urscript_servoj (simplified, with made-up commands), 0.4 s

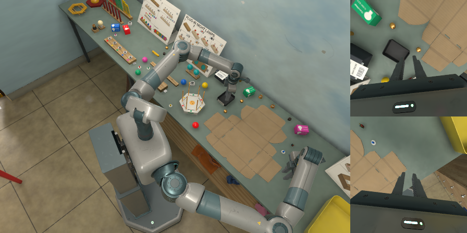R joints 87 52 -74 88 -93 103 65, 649 -398 184, 0 0 -100, -50 -86 0, 25. L joints 98 31 -105 82 99 -80 17, 696 202 110, 0 0 -100, -53 -85 0, 29. Torso joints 640. Base. Camera -38 -462 1364, 24 46 -85, 90 -45 1
right: servoj([1.5164, 0.9145, -1.2917, 1.5372, -1.6149, 1.8019, 1.1393])
right: rq_move(205)
left: servoj([1.7179, 0.5441, -1.8361, 1.4375, 1.7199, -1.4004, 0.3020])
left: rq_move(197)
set_torso([0.640])
set_base([0.000, 0.000, 0.0000])

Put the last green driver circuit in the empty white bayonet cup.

right: servoj([1.5169, 0.9145, -1.2913, 1.5402, -1.6143, 1.8025, 1.1418])
left: servoj([1.7187, 0.5467, -1.8363, 1.4411, 1.7190, -1.3994, 0.3034])
set_base([0.037, -0.115, -0.1266])
